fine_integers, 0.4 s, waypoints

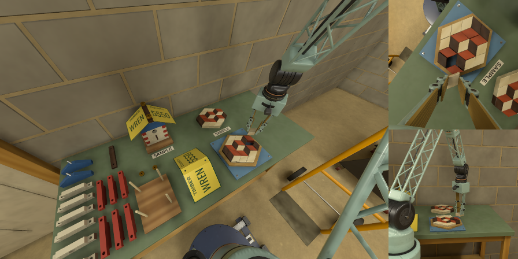R 640 213 94, 3 0 -100, -2 100 0, 33. Base. Camera 45 251 671, 54 34 -77, 53 -85 0
63967,21335,9418,-328,31126,69,3308,0,0,0

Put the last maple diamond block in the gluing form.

58452,19834,9078,-190,31374,-30,2532,2,8,0
